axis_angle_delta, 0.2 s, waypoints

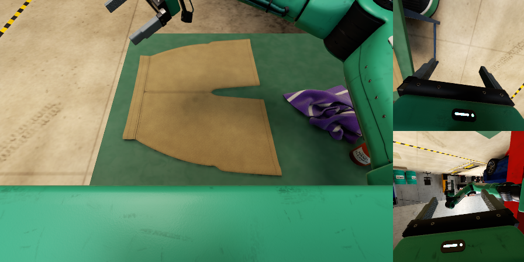R 540 168 1069, -51 79 -33, -81 -57 -14, 110. L 378 581 1005, 0 0 -100, 0 100 0, 110. Base. Head 0 60. Camera 120 3 1306, 49 0 -87, 0 -100 0

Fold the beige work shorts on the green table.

right position: 5.3 -0.4 2.9; rotation: 0.35 0.78 -0.51 24.3
left position: 0.0 0.0 0.0; rotation: 0.62 -0.78 0.06 0.1
base: 0.0 0.0 0.0
